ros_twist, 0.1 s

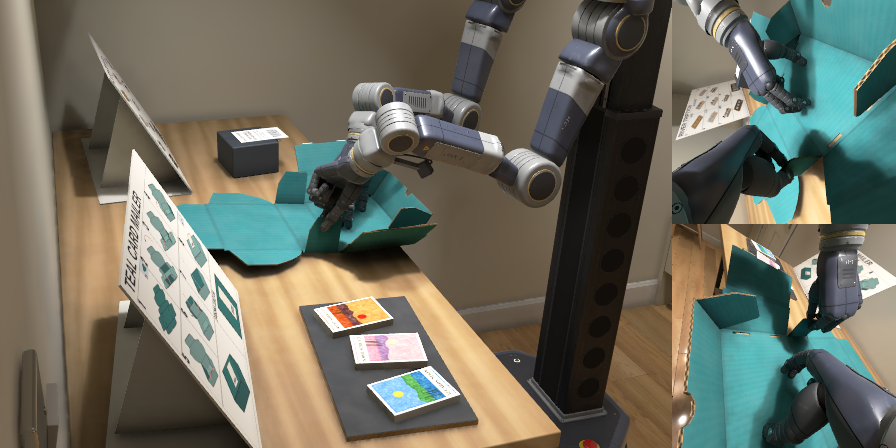R 490 52 857, 1 0 -100, 65 76 1, 74, tips 15 2 124, 23 91 125, 6 91 125, -10 40 66, -21 39 59. L 587 176 903, 49 16 -86, -9 99 13, 0, tips 15 -42 124, 16 -54 125, 6 -44 72, -10 -40 63, -21 -39 57. Base. Camera 970 1481 1544, -27 -86 -43, -96 28 3

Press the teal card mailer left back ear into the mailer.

right_twist: {linear: {x: 0.000, y: 0.000, z: 0.000}, angular: {x: 0.00, y: 0.00, z: 0.00}}
right_gripper: {position: 0.061}
right_thumb: {thumb_x: 0.000, thumb_y: 0.000, thumb_z: 0.000}
right_index: {index_x: 0.000, index_y: 0.000, index_z: 0.000}
right_middle: {middle_x: 0.000, middle_y: 0.000, middle_z: 0.000}
right_ring: {ring_x: 0.000, ring_y: 0.000, ring_z: 0.000}
right_little: {little_x: 0.000, little_y: 0.000, little_z: 0.000}
left_twist: {linear: {x: -0.076, y: -0.002, z: 0.022}, angular: {x: 0.00, y: 0.00, z: 0.00}}
left_gripper: {position: 0.000}
left_thumb: {thumb_x: 0.000, thumb_y: 0.000, thumb_z: 0.000}
left_index: {index_x: 0.000, index_y: 0.000, index_z: 0.000}
left_middle: {middle_x: 0.000, middle_y: 0.000, middle_z: -0.012}
left_ring: {ring_x: 0.000, ring_y: 0.001, ring_z: -0.013}
left_little: {little_x: 0.000, little_y: -0.010, little_z: -0.013}
cmd_vel: {linear: {x: 0.000, y: 0.000}, angular: {z: 0.00}}
